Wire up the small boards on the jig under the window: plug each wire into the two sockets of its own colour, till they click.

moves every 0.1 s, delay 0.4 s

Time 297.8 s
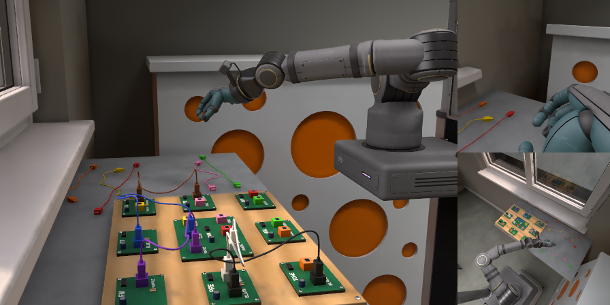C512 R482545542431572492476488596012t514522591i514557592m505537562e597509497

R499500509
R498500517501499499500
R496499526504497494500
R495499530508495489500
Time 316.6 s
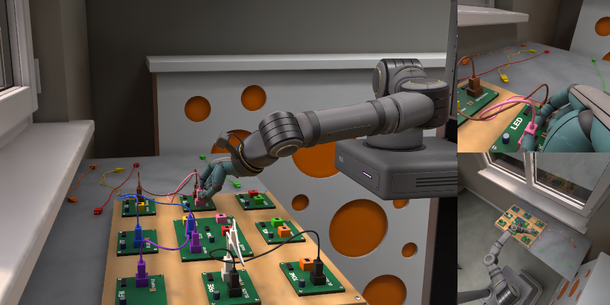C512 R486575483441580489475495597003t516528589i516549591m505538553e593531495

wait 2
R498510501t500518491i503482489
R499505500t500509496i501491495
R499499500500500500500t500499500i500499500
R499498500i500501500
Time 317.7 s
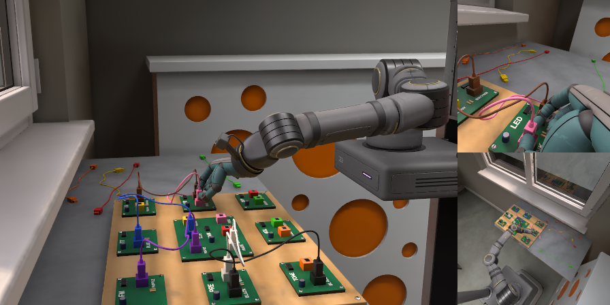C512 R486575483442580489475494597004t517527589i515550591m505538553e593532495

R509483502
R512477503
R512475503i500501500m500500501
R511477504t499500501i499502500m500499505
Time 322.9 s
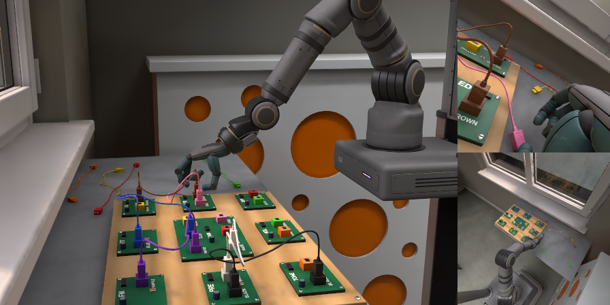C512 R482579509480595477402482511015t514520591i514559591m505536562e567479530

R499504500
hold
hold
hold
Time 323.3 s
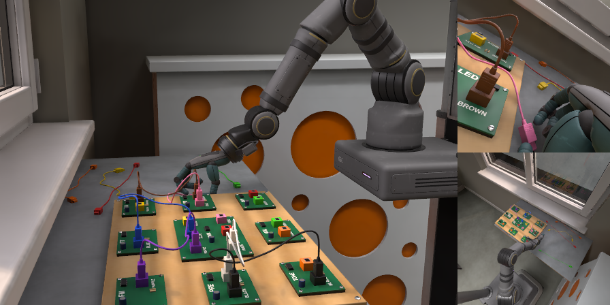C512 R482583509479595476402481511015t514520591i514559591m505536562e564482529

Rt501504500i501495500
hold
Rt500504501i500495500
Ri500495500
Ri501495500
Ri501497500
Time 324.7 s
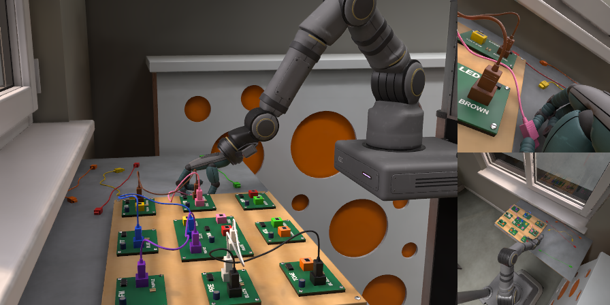C512 R482584509479595476402481511005t515525590i516550591m505536560e563482529

Ri501491496m500500497
hold
R499496500t502509496i502491496m500500498
R500489500m500501498
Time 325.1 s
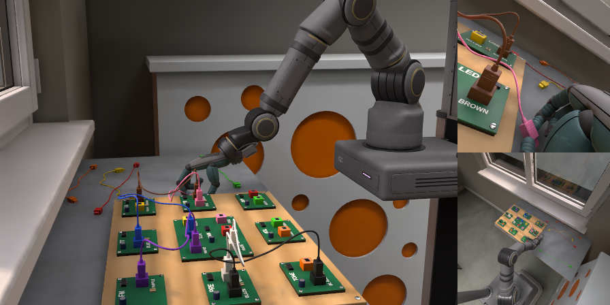C512 R482584509479595476402481511005t515526590i515550591m505537557e563482529

R500480500t501508497i501493497
R500473501t501505498i500496498
R499470503501501498500t501504499i500497499
R498469505504502496500
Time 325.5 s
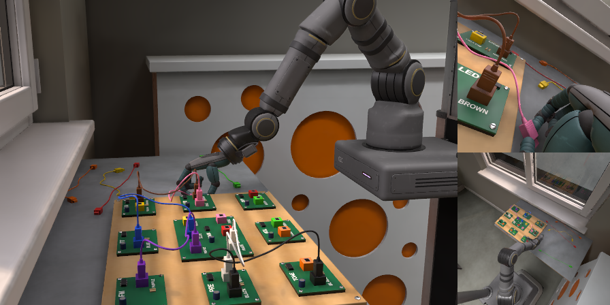C512 R482584509479595476402481511004t515526590i516549591m505537554e563482529

R498475510508504491500
R497483513512506488500
R497492515515507485500t502505498
R496499515515507485500i501496498
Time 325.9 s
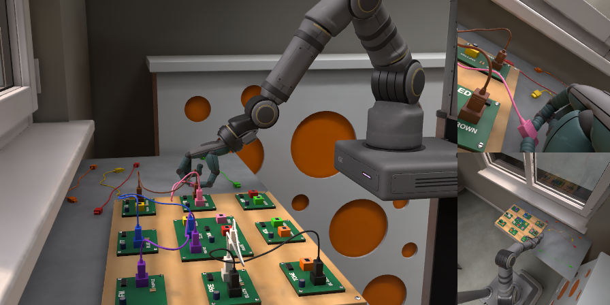C512 R482576509479595477402481511004t514526590i515549591m505538553e567479530

R497505513513506487500t502507497i501495497
R497512510510505491500t501506498i501496498
R499517507t500504498i500497499
R499520504
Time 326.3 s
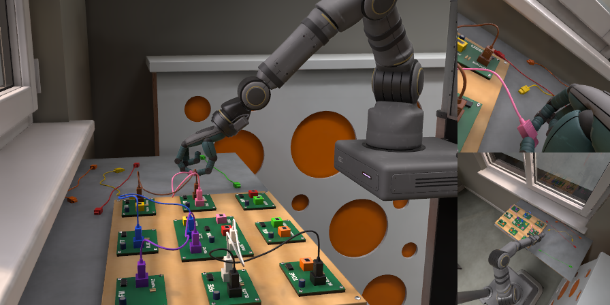C512 R481572513490599489402492515004t515526590i515549592m505538553e573479524

R500520502t501504498
R500520501
R500520501
R500519501
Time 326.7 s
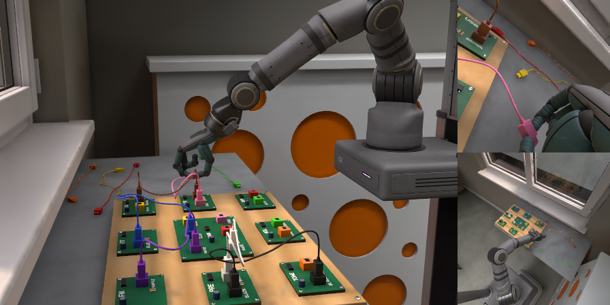C512 R481575516500600500402500520004t515526590i515549592m505538553e573485517

R500516501
hold
hold
hold
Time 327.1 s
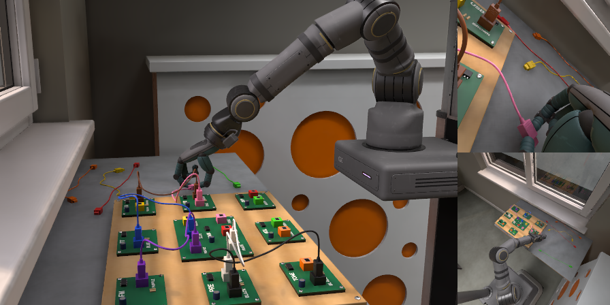C512 R481581516500600500402500520004t515526590i515549592m505538553e571488515

hold
R501499501t500502499i500498499
R501498501t500500501i500499500
Rt500499500i500501500
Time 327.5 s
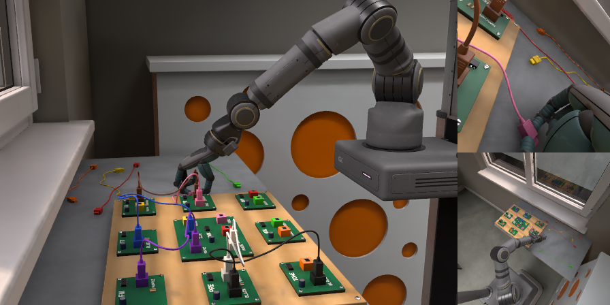C512 R481584516500600500402500520004t515526590i515549592m505538553e570490515

R501498500t500498500i500502500
Rt500498500i500503500
R500498500t500498500
R500494501t500499500i499503500m500500502
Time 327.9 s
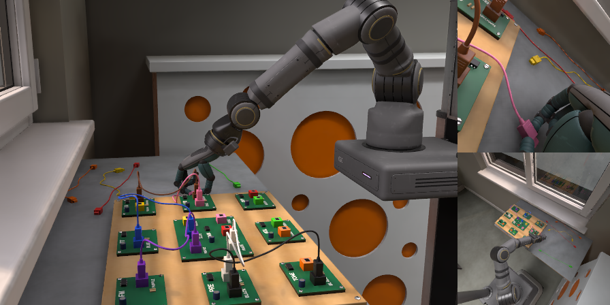C512 R481584516500600500402500520005t515526591i515549592m505538553e570490515

R500488501t500501500m500500505
R500479501m500498506
R500472501m500499506
R499470501t500501500m500500505
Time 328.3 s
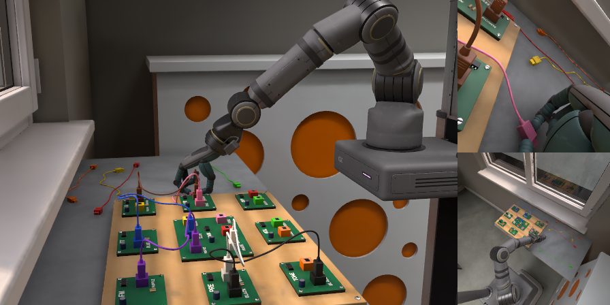C512 R481584516500600500402500520009t515523591i515552592m505538553e570490515

R500473501
R499481501
hold
hold
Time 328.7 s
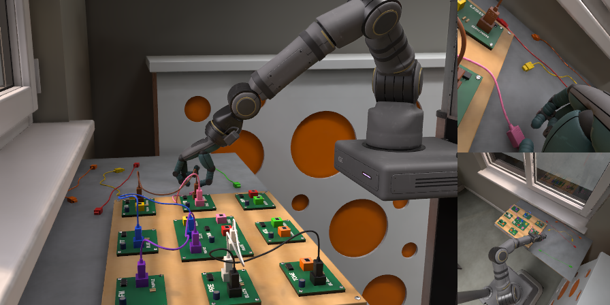C512 R481578516500600500402500520008t515524591i515554592m505536560e572487515

hold
hold
R500491501t500497500i500503500
R500482501501500500500
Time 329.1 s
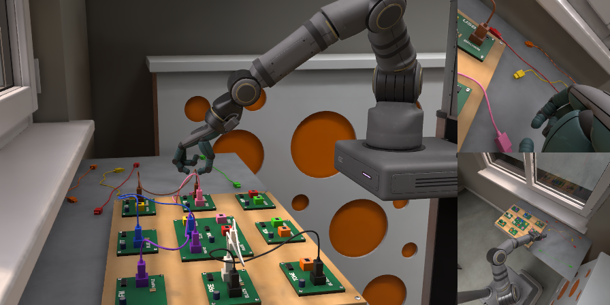C512 R481572516500600500402500520008t515525591i514554592m505537562e575485516

R500469500506500499500i500502499
R500458499512500498500
R499451497518499496500
R499447496522499496500
R498449491525499496500
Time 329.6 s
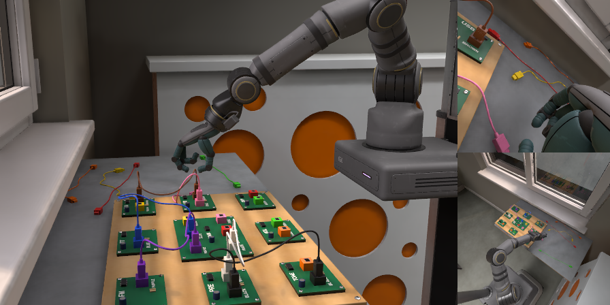C512 R481570516500600500402500520011t515523591i514556592m505537562e575484517

R497456486526499496500
R496480481526499496500
R495508480526500495500
R497534484526500495500
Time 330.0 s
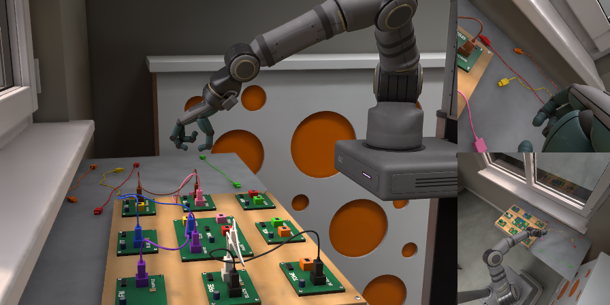C512 R481557516502599515402500519012t515522591i514557591m505537562e580484514

R498549489525499495500
R499555495522499496500
R499555498517499497500
R500550500511499498500
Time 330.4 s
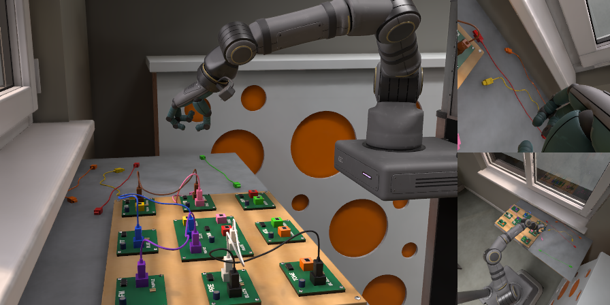C512 R480548512506591540402499518012t515522591i514557591m505537562e579492508

R500542501e494531494
R500532501
R500523501
R500514500500500500500
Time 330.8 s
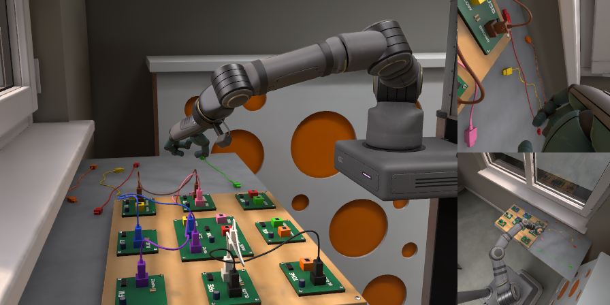C512 R480562510510579561402499517012t515522591i514557591m505537562e574507503

hold
hold
hold
hold
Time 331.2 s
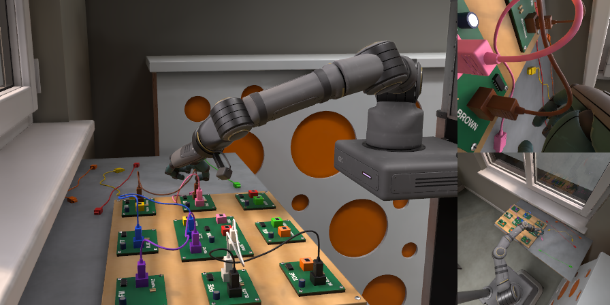C512 R480574510510575565401499517012t515522591i514557591m505537562e573515502

R500505506
R501510510500500501500
R502515514
R502516514499499502500
R501514512
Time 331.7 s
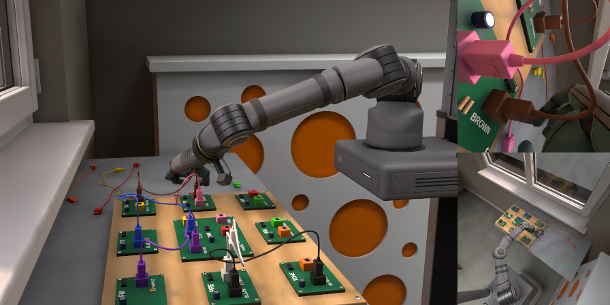C512 R480576510510575565401499517012t515522591i514557591m505537562e573517502

R501512510
R501510508
R501509507
hold
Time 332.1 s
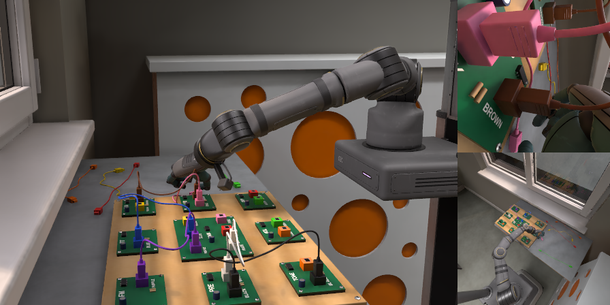C512 R481579513510575565401498517012t515522591i514557591m505537562e574517501

hold
hold
hold
Rt500505500i500496500
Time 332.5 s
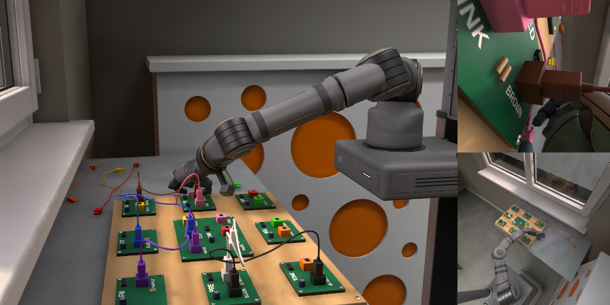C512 R481583515508576565401497516012t515522591i514557591m505537562e574518500

hold
Ri500496500
Ri500495500
hold
hold
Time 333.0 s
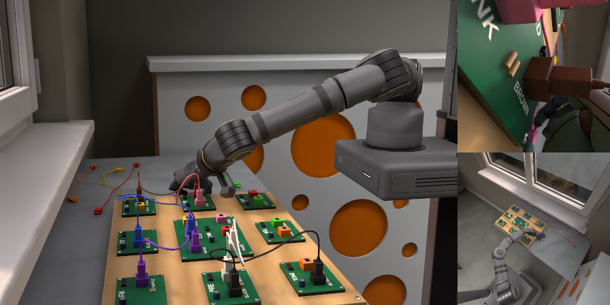C512 R481583516508576565401497516009t514524590i515555591m505537562e574518500

Rt500500499i500498499
Rt501504497i501495497m500500497
hold
Rt501503499i501497499
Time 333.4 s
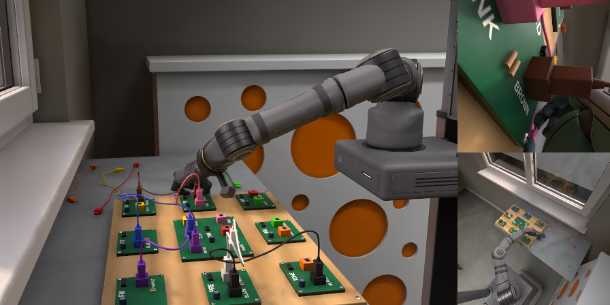C512 R481583516508576565401497516005t514527590i515551592m505537562e574519500

Ri500498500m500500497
Rt501504499
Ri500497499m500500497
hold
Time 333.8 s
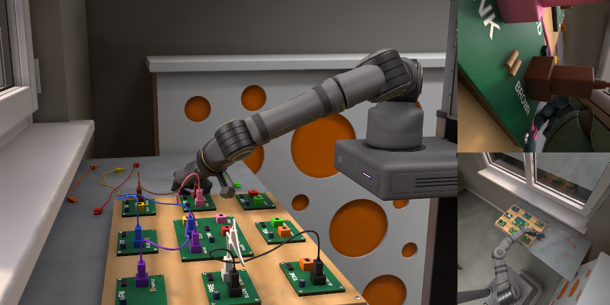C512 R481584516508576565401497516004t514527589i515549590m505537559e574519500

Rm500500498
hold
R500498501
R500494501t501504499m500501498
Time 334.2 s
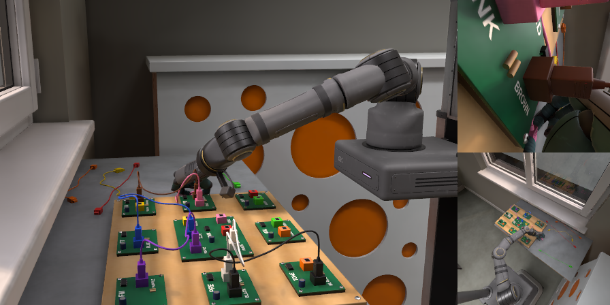C512 R481583516508576565401497516003t515527590i515549591m506537556e574519500

R500488501
R499482501
R499479501
R499479501
R500483501
